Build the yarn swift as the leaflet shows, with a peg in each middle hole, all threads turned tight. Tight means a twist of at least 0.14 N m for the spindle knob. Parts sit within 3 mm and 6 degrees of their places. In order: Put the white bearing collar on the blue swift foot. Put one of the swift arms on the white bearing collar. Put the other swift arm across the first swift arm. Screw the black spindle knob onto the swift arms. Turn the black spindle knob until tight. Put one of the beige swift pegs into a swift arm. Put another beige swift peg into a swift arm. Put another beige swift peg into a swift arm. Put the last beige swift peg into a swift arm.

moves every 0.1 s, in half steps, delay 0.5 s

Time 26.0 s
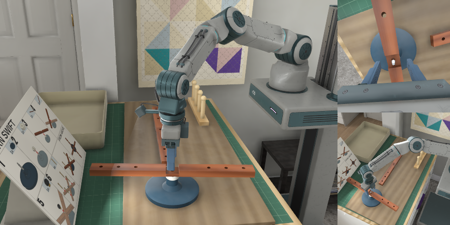C524 R504628450501600501510499599060e548543520

R492504586500536500500
R491504588500536500500
R489504587501536498500
R489504587501536498500
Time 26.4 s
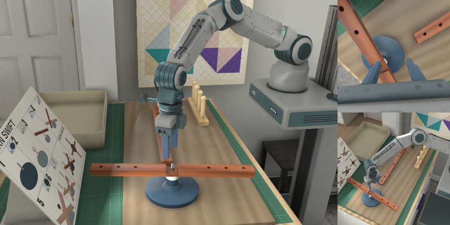C524 R503626464500600501536499593060e547534529

R489504587500536500500
R491504588500536500500
R488504589500536500500
R489504587500536500500
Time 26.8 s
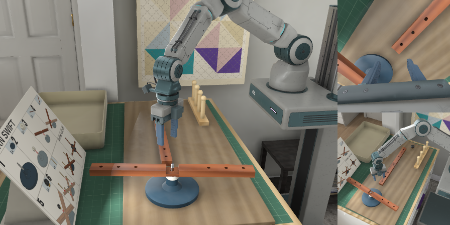C524 R501627483500600500560500580060e547524541

R489504587502536501500
R489504587502536501500
R489510587501536498500
R490514583500534500500
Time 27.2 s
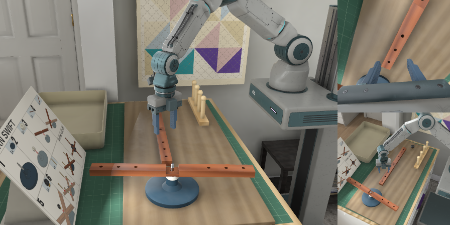C524 R499628500500600500578500563060e548518551

R493522560500530500500
R497526537500524500500
R499526516500516500500
R500520507500510500500
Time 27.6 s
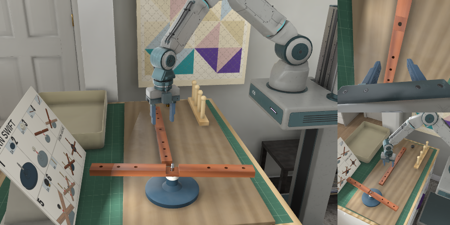C524 R496629521500600500593500537060e549513559

R501510503500506500500
hold
hold
R501502498
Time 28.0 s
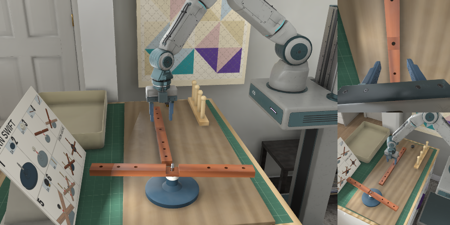C524 R495634533500600500599500516060e548513564

R499522497
R501544496
R502558497
R501562498
R501550498
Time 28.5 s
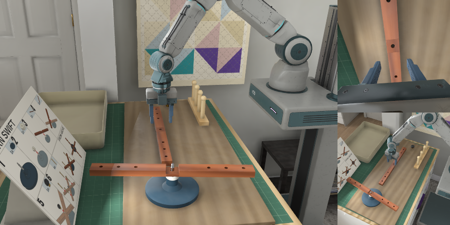C524 R495636533500600500599500513060e548514564

R500532500
R499514502
hold
hold
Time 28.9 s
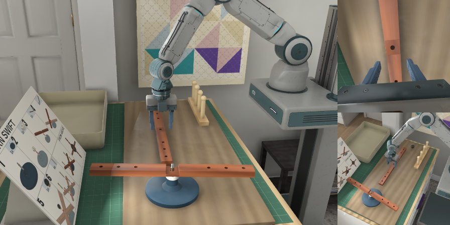C524 R495643533500600500599500513060e544519562

hold
R500500500500500500460
R500500500500500500460
R500500500500500500460
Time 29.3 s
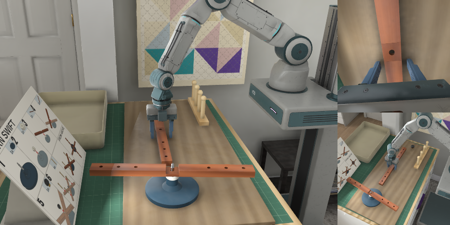C524 R495652532500600500599500513060e541524561

R500500500500500500465
hold
hold
R501488498
R501466498
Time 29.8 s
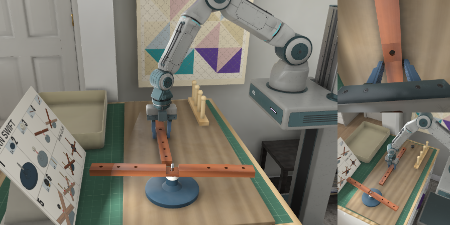C524 R495652532500600500599500513035e541524561

R500438493
R500412478500502500500
R503408456
R509418434500502500500
R510438417500504500500
R510454403
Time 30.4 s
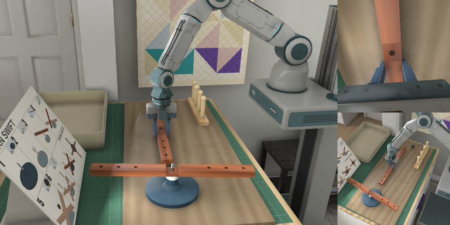C524 R495651532500600500599500513036e543522561

R511470399501502498500
R512482394501502498500
R512492394500502500500
R512496394499502502500
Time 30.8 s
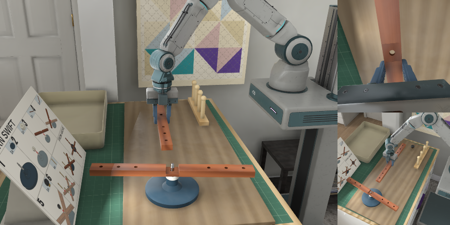C524 R496633526500600500599500512036e550513559

R512496394500504500500
R512496394500504500500
R512498394
R513498395500502500500
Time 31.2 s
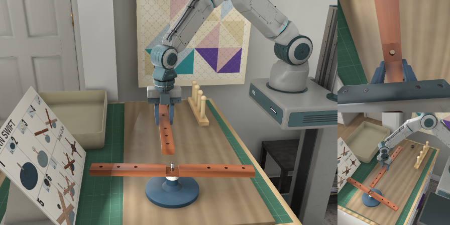C524 R498624502501600500600499509036e552513547

R513500395
R512500394500502500500
R510502403499502502500
R509506419499502502500
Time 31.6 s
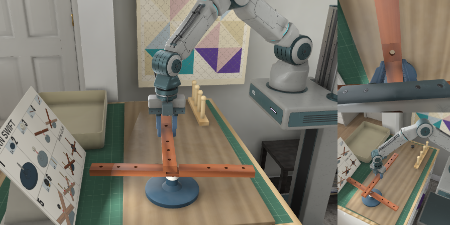C524 R501623479500600501600500506036e553520534

R508508442
R504512466498504499500
R501510484
hold
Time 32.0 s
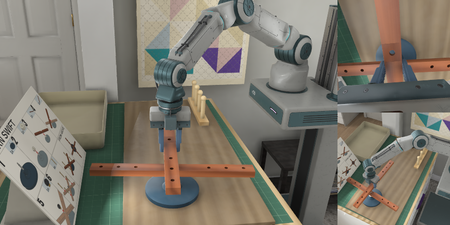C524 R503623456500600501600500504036e554533519

hold
hold
R499498502502500501500
hold
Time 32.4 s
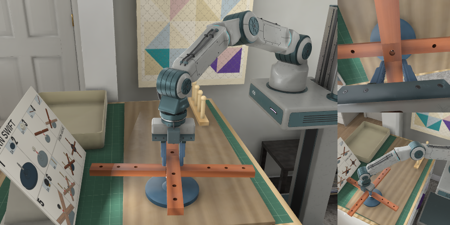C524 R505625442500600500600500502036e556544509

hold
R500500500
R500504500
R501508498
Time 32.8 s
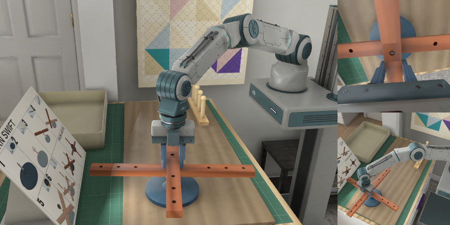C524 R505626441500600500600500502036e556546509

R500510500501502503500
R500510500
R502510501500500500500
R502510501
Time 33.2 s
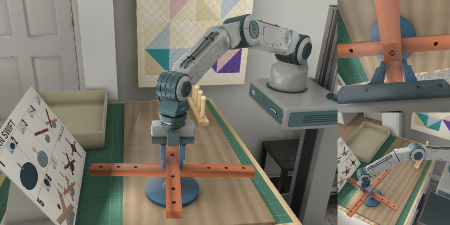C524 R505626441500600500600500502036e557546509

R499510502
R500510500
R502510501
R502508501
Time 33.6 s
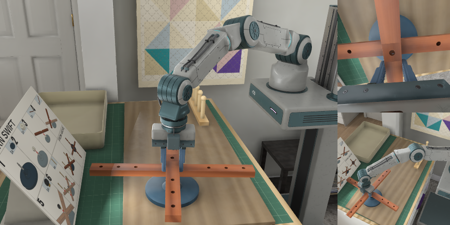C524 R505629441499600500600501501036e557547508

R499508502
R499510502
R500512500
R502510501
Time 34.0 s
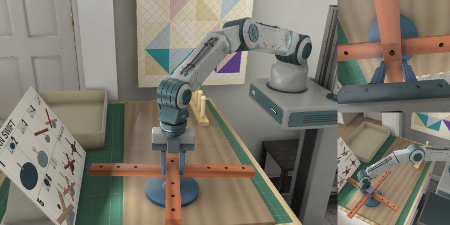C524 R505632441499600500600501501036e556548508

R500510500
R500510500
R500510500
R500508500
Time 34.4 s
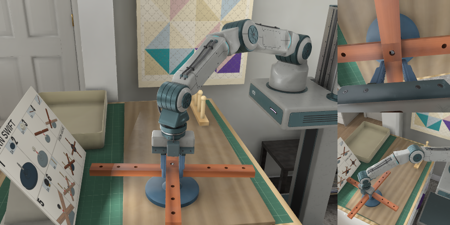C524 R505634441499600500600501501036e556549508

hold
hold
R500500500
hold
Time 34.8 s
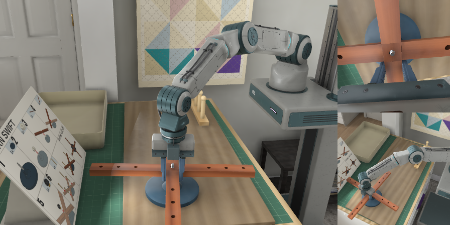C524 R505636441499600500600501501036e556551507

hold
hold
R500498500
hold
hold
hold
R500500500500500500517
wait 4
R500486500
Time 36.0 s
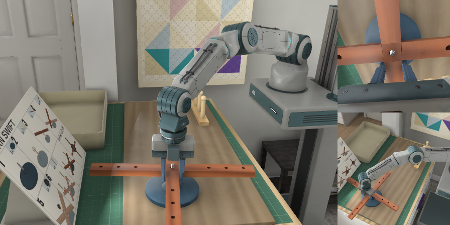C524 R505637441499600500600501501036e556551507

R501466503500502500500
R501458520500508500500
R499466548500516500500
R496478577500516500500
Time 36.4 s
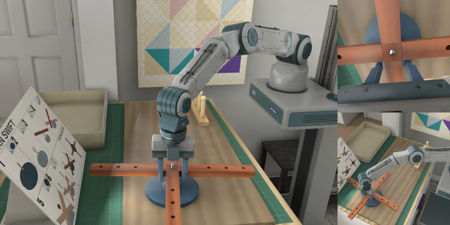C524 R505637441499600500600501501053e556551507

R497490600500512500500
R498496610500510500500
R497496611501508498500
R497496611501508498500
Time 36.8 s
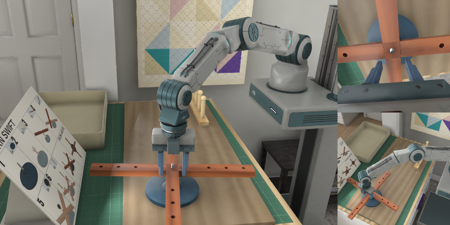C524 R505631442499600501600501499053e556546509

R497498611500508500500
R497498611500508500500
R498496610501510498500
R498496610501510498500
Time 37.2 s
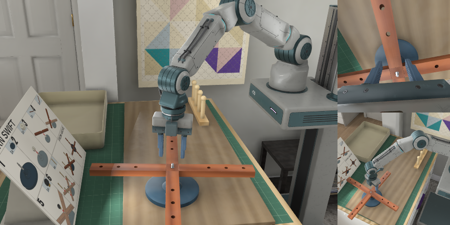C524 R504628462499600500599501489053e555529522

R497498611500508500500
R497498611500508500500
R497498611500508500500
R497498611500508500500
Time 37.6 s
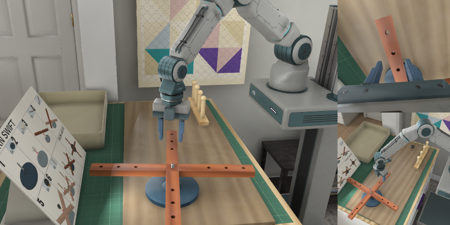C524 R504628483499600500599501483053e554517536

R497496611500508500500
R495496610501510498500
R497498611501510498500
R497498611502508501500
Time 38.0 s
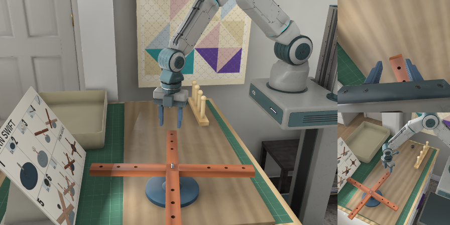C524 R503627511499600500597501476053e555509549

R497498611502508501500
R498498610500508500500
R497496611500508500500
R497496611500508500500
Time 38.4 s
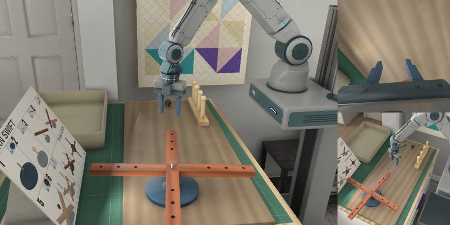C524 R503627535500600500595500470053e557504562

R497498611500508500500
R497498611500510500500
R497498611500510500500
R498498610501508498500
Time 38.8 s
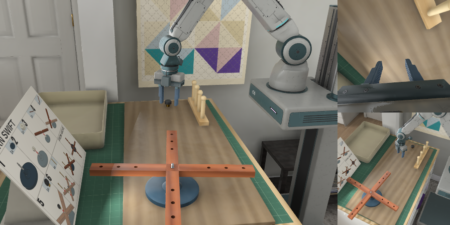C524 R502626559499600500593501464053e558502574

R498498610501508498500
R497502600500508500500
R497508583500506500500
R497512554502506501500
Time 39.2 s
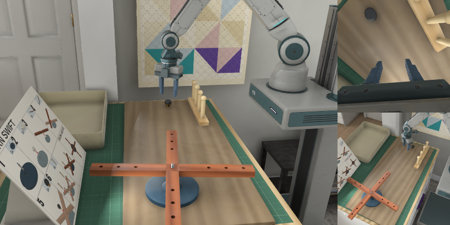C524 R501626583499600500591500458053e560502587

R499512526502508501500
R500510507
hold
hold
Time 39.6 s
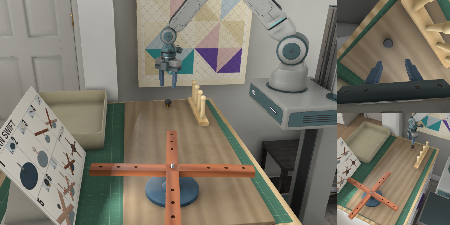C524 R501625606500600500588500452053e562504598

hold
R501516498
R504538498
R505560496
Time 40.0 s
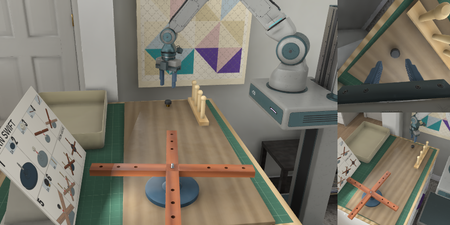C524 R501628614500600500585500448053e561506602

R505574493
R503572495
R501558498
R500538500
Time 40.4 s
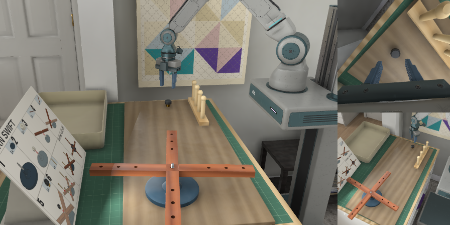C524 R501628613500600500586500448053e560507602

R500524500
R500512500
hold
hold
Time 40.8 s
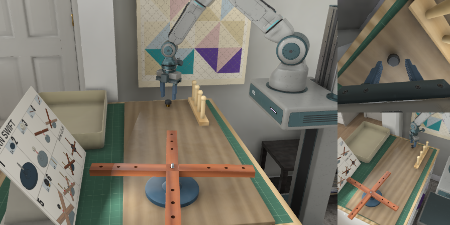C524 R502644612500600500586500448053e554515603

R500500500500500500460
R500500500500500500460
R500500500500500500462
hold
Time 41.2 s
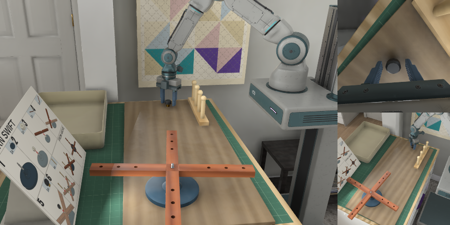C524 R502650612500600500586500448053e551519604

R500496500
R500476500500496500500
R501454496500492500500
R502432475500482500500
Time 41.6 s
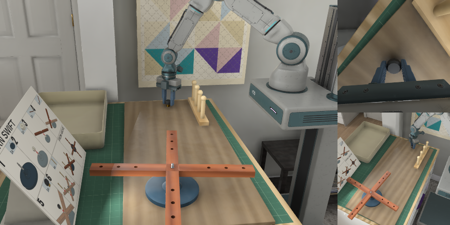C524 R502650612500600500586500448033e551519604

R502424451500472500500
R500436425500472500500
R501456406500478500500
R502474397500482500500
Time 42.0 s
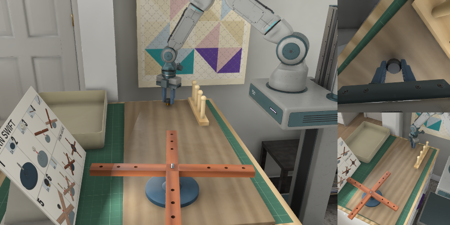C524 R501646612500600500587500450032e552518604

R503486393498482499500
R503492393498482499500
R503492393500484500500
R501492392500484500500
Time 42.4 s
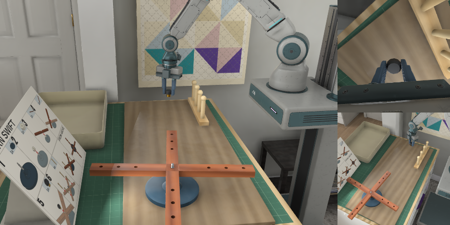C524 R502632600499600500594501466032e558508599

R501492392500482500500
R502494395500482500500
R503492393500484500500
R503492393498484499500
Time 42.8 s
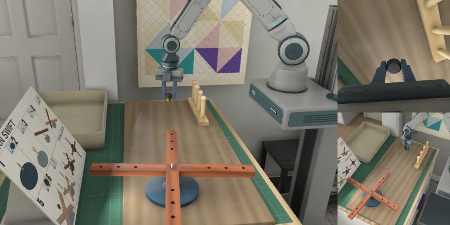C524 R502629577500600500598500479032e558504588

R503494393498482499500
R503494393500482500500
R503492393500482500500
R503492393500484500500
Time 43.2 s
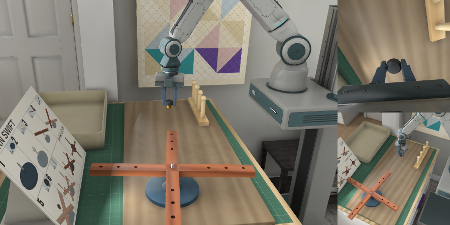C524 R503628554500600500600501492032e557503576

R502492395499484502500
R501492392499482502500
R503492393500482500500
R502494395500482500500
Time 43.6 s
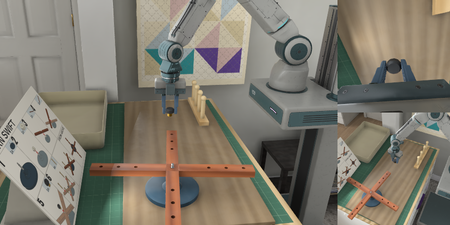C524 R503626531500600500600500505032e556505565

R502494395498482499500
R503492393498484499500
R503492393499484502500
R503492393499484502500
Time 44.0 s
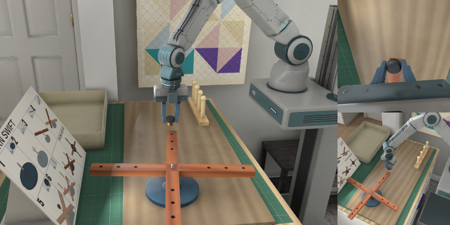C524 R503625510499600500599501516032e554509553

R504494394500484500500
R502496395500484500500
R502500397499486502500
R503506417499484502500
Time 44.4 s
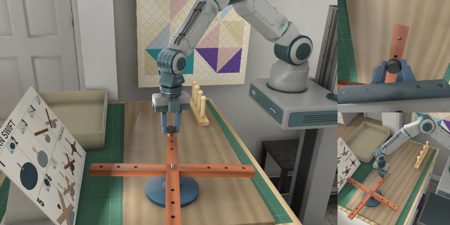C524 R504623484500600500595500530032e552516541

R502510443500482500500
R500508471500486500500
R500506490499490502500
hold
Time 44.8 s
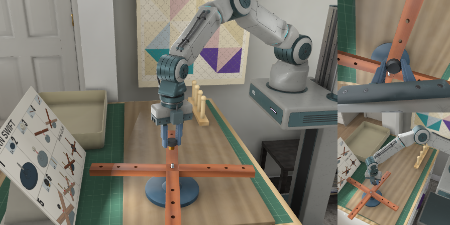C524 R504622461500600500591500542032e552527527

hold
hold
hold
R500502500
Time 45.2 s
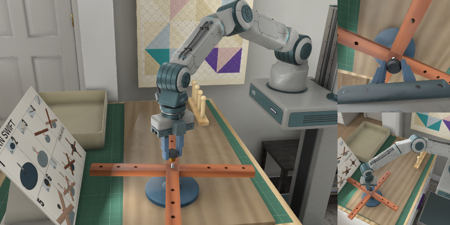C524 R505624450500600500586500551032e553537518

R500506500501500498500
R503510499
R501512498
R500510500
R500510500
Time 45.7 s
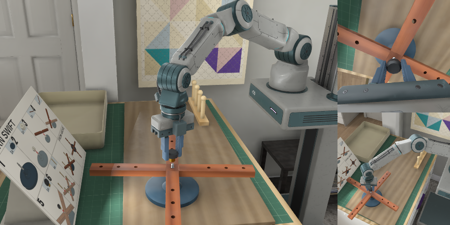C524 R504624450499600500585501552032e553537518

R500510500
R500512500
R499508502
R500500500
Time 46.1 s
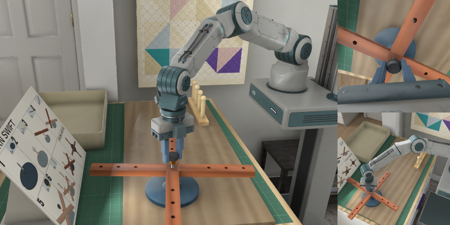C524 R505626450500600500585500553032e552538517

hold
hold
hold
hold
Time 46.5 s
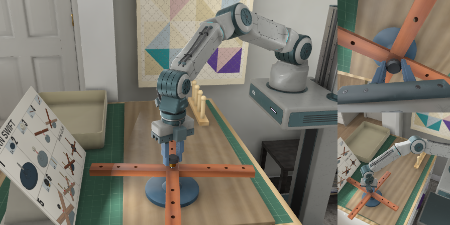C524 R505628450500600500585500553033e552539517

hold
R499500502500546500500
R499500502500590500500
R499500502500606500500
R500500500500608500500
R500500500500610500500
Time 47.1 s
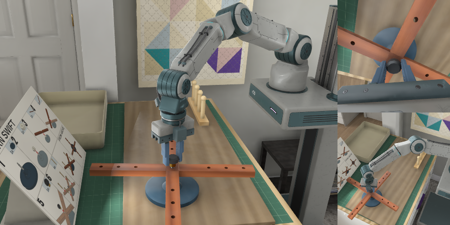C524 R505628450500600500585500553032e552539517

R500500500500610500500
R500500500500608500500
R500500500500608500500
R500500500501608498500
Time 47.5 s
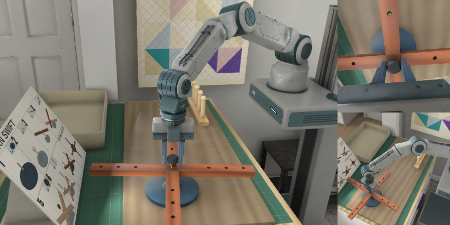C524 R505628450500600500600500492032e554538515

R500500500498608499500
R500500500498610499500
R498500499498610499500
R498500499498608499500
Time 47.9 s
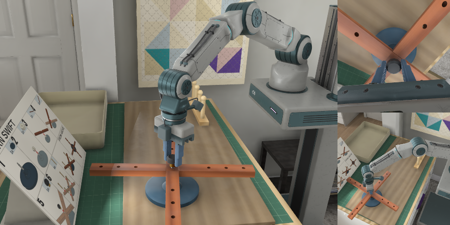C524 R505628450499600500563501422032e558536512

R498500499498608499500
R498500499500608500500
R498500499500608500500
R498500499500610500500
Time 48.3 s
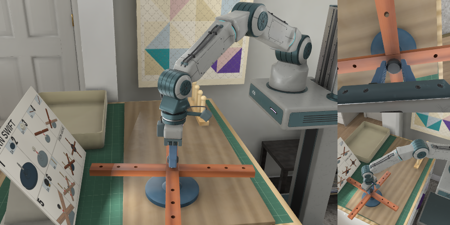C524 R505628450500600501486500401032e562536508

R498500499500610500500
R498500499500608500500
R498500499498600499500
R500500500498564499500
